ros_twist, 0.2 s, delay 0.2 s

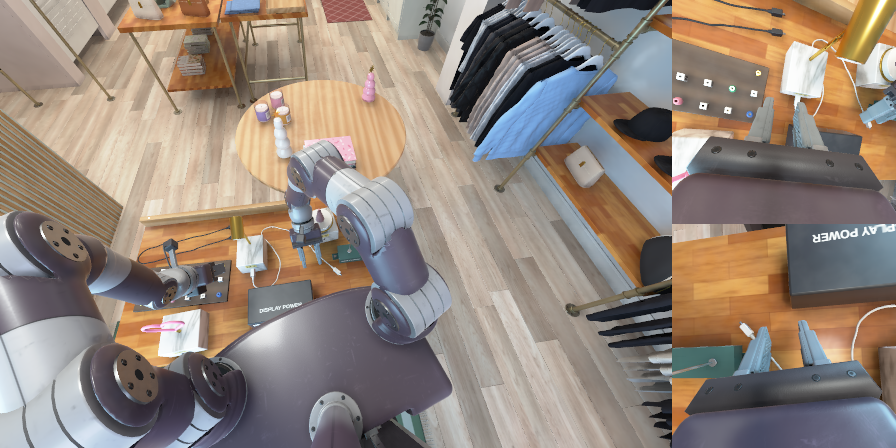R 335 -84 879, -56 9 -82, 15 99 0, 40. L 384 188 970, 44 -27 -86, -24 -95 17, 30. Base. Camera 4 -26 1668, 47 -20 -86, -40 -92 0

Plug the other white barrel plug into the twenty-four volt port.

right_twist: {linear: {x: -0.042, y: -0.063, z: -0.009}, angular: {x: 0.02, y: 0.01, z: 0.74}}
right_gripper: {position: 0.040}
left_twist: {linear: {x: 0.000, y: 0.000, z: 0.000}, angular: {x: 0.00, y: 0.00, z: 0.00}}
left_gripper: {position: 0.030}
cmd_vel: {linear: {x: 0.000, y: 0.000}, angular: {z: 0.00}}
